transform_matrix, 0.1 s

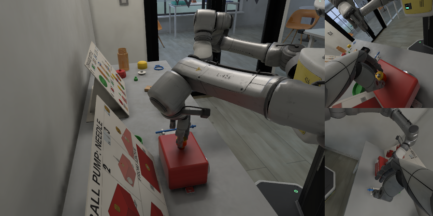R 481 13 203, 0 0 -100, 0 100 0, 30, tips 15 27 134, 26 73 135, 7 74 136, -11 44 71. L 542 280 118, 1 0 -100, 7 100 0, 24, tips 15 -31 134, 26 -70 136, 7 -71 135, -11 -46 60. Base. Camera 490 853 546, 16 -86 -48, -99 -17 -3
right matrix: -1.000 0.005 0.003 0.481 0.005 1.000 -0.005 0.013 -0.003 -0.005 -1.000 0.203; gripper: 0.030; thumb: 0.015 0.027 0.134; index: 0.026 0.073 0.135; middle: 0.007 0.074 0.136; ring: -0.011 0.044 0.071
left matrix: -0.998 0.068 0.012 0.542 0.068 0.998 0.001 0.280 -0.012 0.002 -1.000 0.118; gripper: 0.024; thumb: 0.015 -0.031 0.134; index: 0.026 -0.070 0.136; middle: 0.007 -0.071 0.135; ring: -0.011 -0.046 0.060
base: 0.000 0.000 0.000

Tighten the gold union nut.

right matrix: -1.000 0.005 0.002 0.480 0.005 1.000 -0.004 0.013 -0.002 -0.004 -1.000 0.204; gripper: 0.031; index: 0.026 0.074 0.135; middle: 0.007 0.074 0.135
left matrix: -0.844 0.536 0.001 0.541 0.536 0.844 -0.003 0.280 -0.003 -0.001 -1.000 0.117; gripper: 0.009; thumb: 0.014 -0.042 0.131; index: 0.025 -0.060 0.133; middle: 0.007 -0.065 0.134; ring: -0.011 -0.045 0.061
